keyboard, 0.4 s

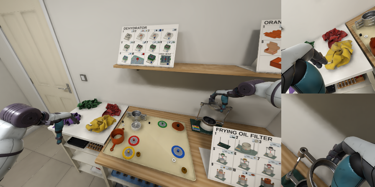R 594 422 607, 1 100 9, 3 -9 100, 95, tips 21 1 153, 34 116 155, 9 117 154. L -443 472 405, 0 100 0, -7 0 -100, 119, tips 21 14 152, 30 -130 154, 6 -130 154. Base. Camera 684, 0 47 88, 100 0 0

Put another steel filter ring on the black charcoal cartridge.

R> f11 k2 x15
